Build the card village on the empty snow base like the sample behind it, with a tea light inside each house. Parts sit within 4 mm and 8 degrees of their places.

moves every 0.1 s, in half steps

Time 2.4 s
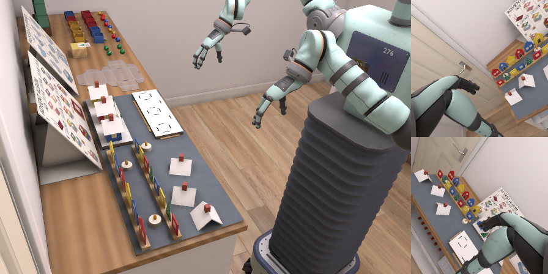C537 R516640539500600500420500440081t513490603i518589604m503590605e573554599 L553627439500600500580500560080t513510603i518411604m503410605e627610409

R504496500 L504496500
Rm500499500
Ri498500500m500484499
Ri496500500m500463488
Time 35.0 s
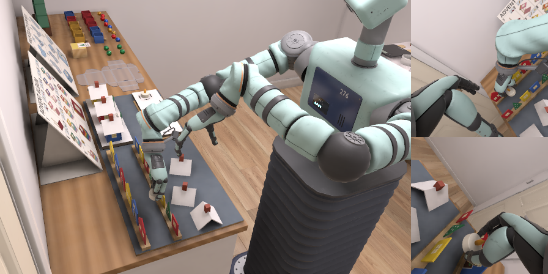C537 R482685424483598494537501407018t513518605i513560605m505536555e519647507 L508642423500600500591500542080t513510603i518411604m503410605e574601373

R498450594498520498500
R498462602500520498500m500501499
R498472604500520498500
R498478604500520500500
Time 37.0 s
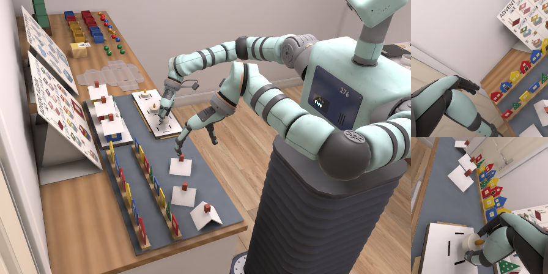C537 R478695528484599506466500406018t513518605i513560605m505537553e552644587 L508642424500600500591500542080t513510603i518411604m503410605e574601373

R504542502
R502526498
R502512498
hold
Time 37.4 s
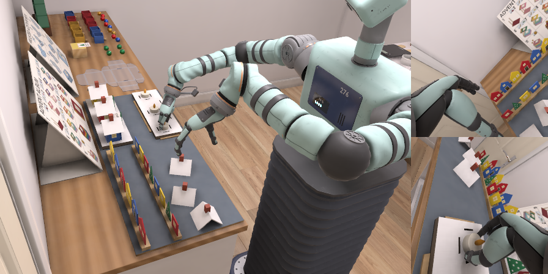C537 R478702529484599506466500406018t513518605i513560605m505537553e553648585 L508642423500600500591500542080t513510603i518411604m503410605e574601373

hold
Rt500508498i501491498m500500499
Rt500503500i500497500m500500499
Rt500499500i500501500m500500501
Rt500499500i500501500m500500501
Rt500498500i500502500
R502494500t500498500i500502500
R502486500t500495500i500506500m500500501
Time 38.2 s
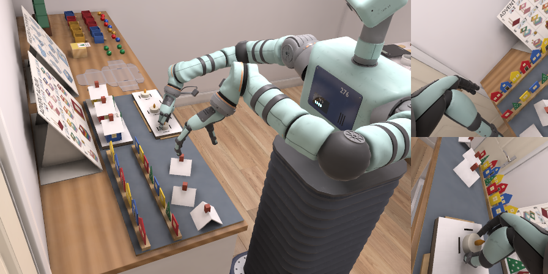C537 R478702529484599506466500406023t513515605i512563606m505537554e553648585 L508642424500600500591500542080t513510603i518411604m503410605e574601373

R504476498t500495500i500506500m500499504
R504464498m500500505
R502452500m500500505
R502452500m500500505
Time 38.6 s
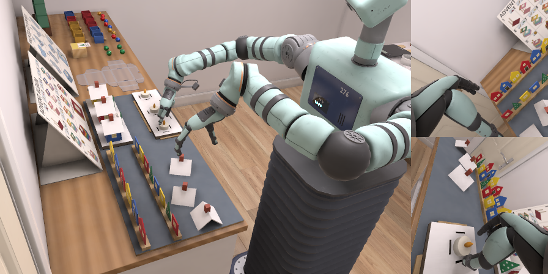C537 R478695529484598506466500406030t513510605i512568606m505537559e552644587 L508642424500600500591500542080t513510603i518411604m503410605e574601373

R502460498
R502476498
hold
R504496500
hold
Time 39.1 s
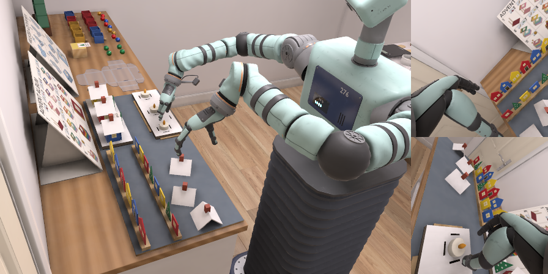C537 R478690529484599506466500406030t513510605i512568606m505537562e552640588 L508642424500600500591500542080t513510603i518411604m503410605e574601373

R502494498t500503500i500497500
R502484496500502500500t500508500i500492500
R502472490t500512500i500488500
R503468468500506500500t500512500i501487500
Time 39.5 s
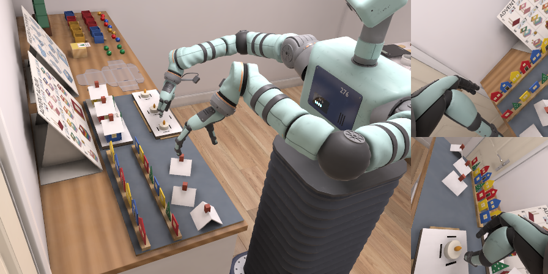C537 R478687527484599506464500407017t513519605i512559606m505537562e551639588 L508641424500600500591500542080t513510603i518411604m503410605e574601373

R504468444498512498500t500507500i501493500
R505472422496522498500t500505500i500495500e465506474
R506478404494530496500t500502499i500496499e459520464
R507482394494534496500t501506498i501492498m500500499e452530450
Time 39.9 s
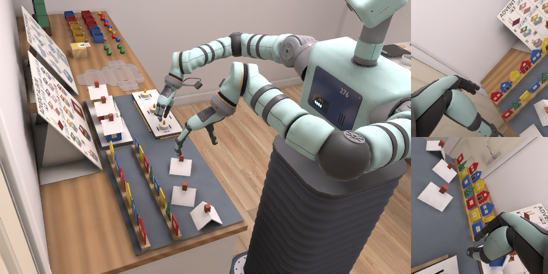C537 R478682509488599506448499415007t513525604i513552605m505537562e544639583 L508642423500600500591500542080t513510603i518411604m503410605e574602373

R507486392492536496500t500501500i500500499m500500501e451538440
R507490392492536498500i500502500e451544430
R507494394492536498500t499499501i499504501m500500501e453546418
R507496392492536498500
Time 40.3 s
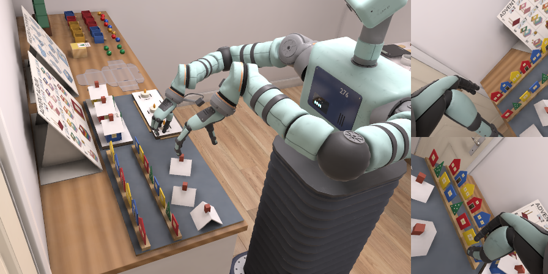C537 R479681489491600504429497430006t513526605i513552605m505537563e533648568 L508642423500600500591500542080t513510603i518411604m503410605e574601373

R507500392492536498500
R507504392492536500500
R507504394492536500500
R508510400492534500500
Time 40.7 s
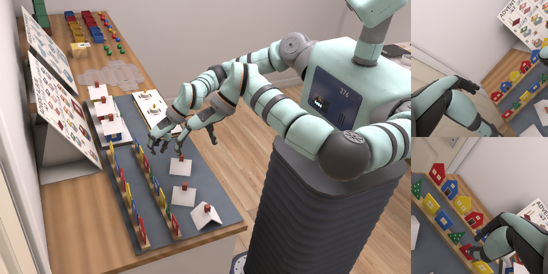C537 R479683462494600501411495454006t513526605i513553605m505537563e525656545 L508642423500600500591500542080t513510603i518411604m503410605e574601373

R508516406492532500500
R507522422494524502500
R506528442496514502500
R505538468498508500500
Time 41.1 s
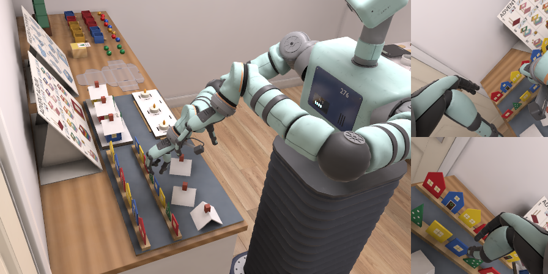C537 R480689446493600498405493469006t513526605i513553605m505537563e525661526 L508642423500600500591500542080t513510603i518411604m503410605e574601373

R503542488
R502536498
R502524502
hold
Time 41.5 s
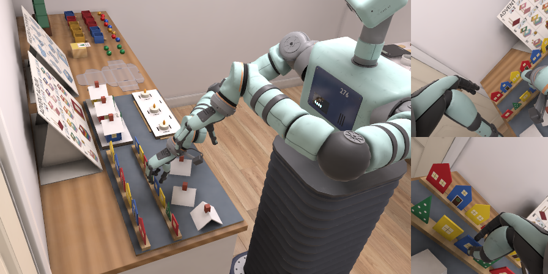C537 R480696445493600498405493470006t513526605i513553605m505537563e527664525 L508642423500600500591500542080t513510603i518411604m503410605e574601373

R502500500
R502498500
hold
Rt500504500i500497500
Rt500506500i500495500
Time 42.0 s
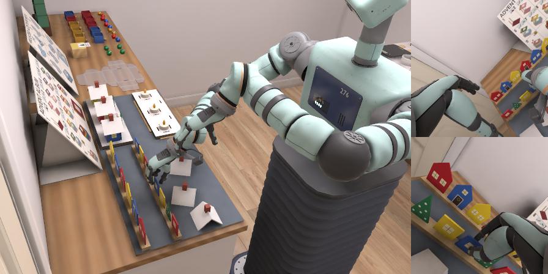C537 R480696445493600498405493470006t513526605i513553605m505537563e527664525 L508642423500600500591500542080t513510603i518411604m503410605e574601373

Rt500506500i501495500
Rt500506500i501495500
Rt500506500i501495500
Ri500495500
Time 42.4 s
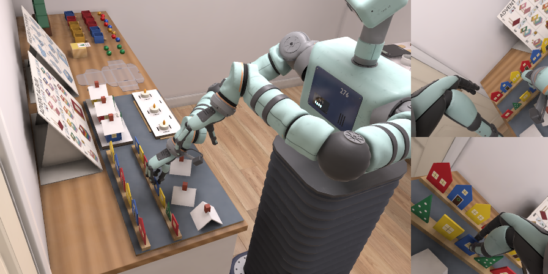C537 R480696445493600498405493470000t513533605i514547606m505537563e527664525 L508642423500600500591500542080t513510603i518411604m503410605e574601373

Rt500503499i500497499
Rt501507497i501493497m500500498
R502496500t501508497i501493497m500500497
R502484500i501495497
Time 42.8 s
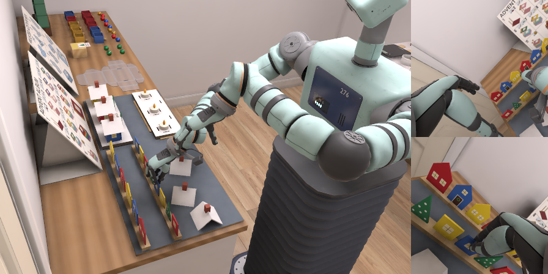C537 R480696445493600498405493470000t512533605i514544606m505537561e527664525 L508642423500600500591500542080t513510603i518411604m503410605e574601373

R502468500i501497498m500500497
R502448504500496500500i501497498m500500497
R504432508500490500500i500497498
R503428522500480500500i500497498m500500497
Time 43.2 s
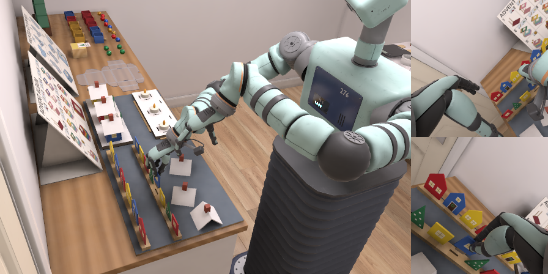C537 R480688446493600498406493468000t512533605i514544606m506537558e525661525 L508642423500600500591500542080t513510603i518411604m503410605e574601373

R501428534500470500500e478464549
R502436546500466500500e481462563
R502448556500464500500i501497498m500501498
R501460562500464500500
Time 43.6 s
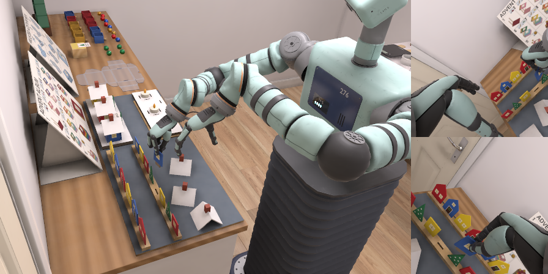C537 R480673456494600496417492445000t512533605i514543605m506537555e522654539 L508642423500600500591500542080t513510603i518411604m503410605e574601373

R501466566500464498500
R501474570500464498500
R501480570500464500500
R503484570500464500500
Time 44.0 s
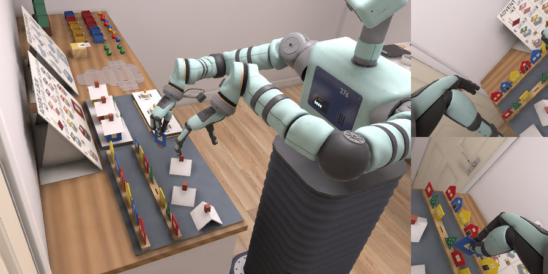C537 R480668469495600494433492426000t512533605i514544606m506538554e525648555 L508642423500600500591500542080t513510603i518411604m503410605e574601373

R503488572500464498500
R501492572500462498500e526490549
R501496572500462500500e526494541
R501500572502464500500e524494537
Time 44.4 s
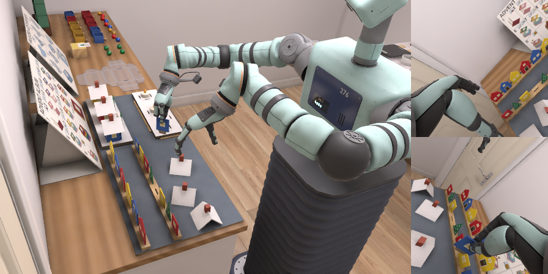C537 R480666487497600493459492409000t512533605i514544606m506538554e531645568 L508641424500600500591500542080t513510603i518411604m503410605e574601373

R503502570502464500500
R503508570502464500500
R501512570502464500500
R501516568500464500500
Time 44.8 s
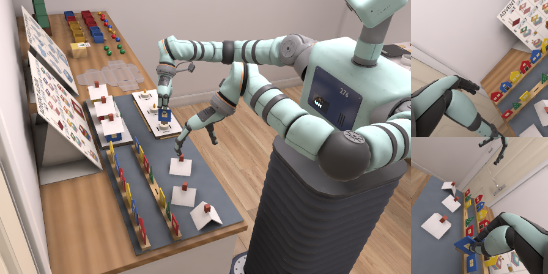C537 R480668503499600493485493401000t512533605i514544606m506538554e536644574 L508641424500600500591500542080t513510603i518411604m503410605e574601373

R503522566500462500500t502509497i500497498
R503530562502462500500
R502536556502464500500
R502546546502468500500
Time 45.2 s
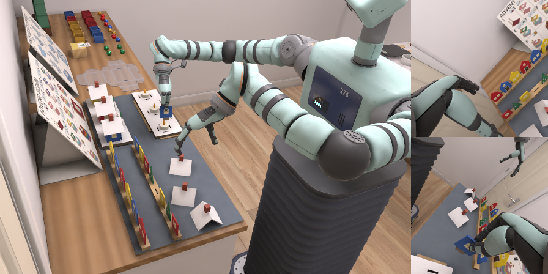C537 R480674515501600492510492401000t513533605i514544605m506538554e538645576 L508641424500600500591500542080t513510603i518411604m503410605e574601373

R502552536502472500500
R503552522502480500500
R503548512502488500500
R504536504502494500500
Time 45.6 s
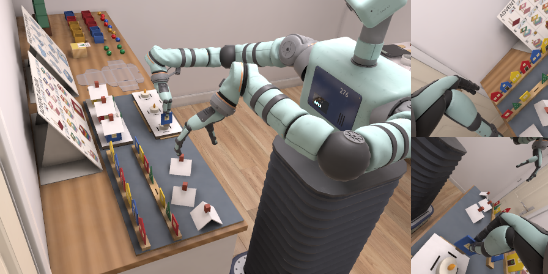C537 R480687523502600492529492405000t513533605i514544605m506538554e538649573 L508642424500600500591500542080t513510603i518411604m503410605e574601373

R504522500
R504510498
hold
hold
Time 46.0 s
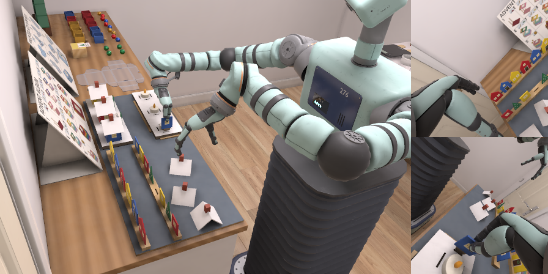C537 R481691523502600493530493405000t513533605i514544605m506538554e538650572 L508642424500600500591500542080t513510603i518411604m503410605e574601373

hold
hold
hold
R502496498
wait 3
R502498498504500502500
R502502496506500502500
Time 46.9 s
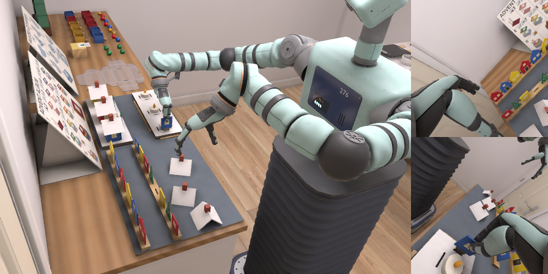C537 R480691523502600494530494405000t513533605i514544606m506538554e538650572 L508642424500600500591500542080t513510603i518411604m503410605e574601373

R504502496
R504502498
R502504500
R502506500
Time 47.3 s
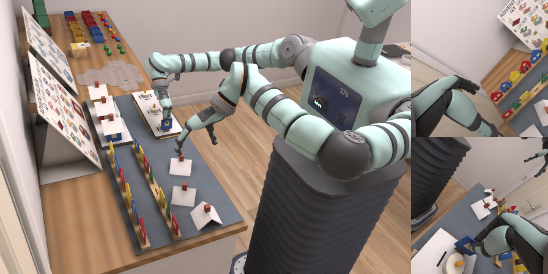C537 R480693522502600496530495405000t513533605i514544606m506538554e538651571 L508642423500600500591500542080t513510603i518411604m503410605e574601373

R504508498
R504508498
R502506500
R502502500
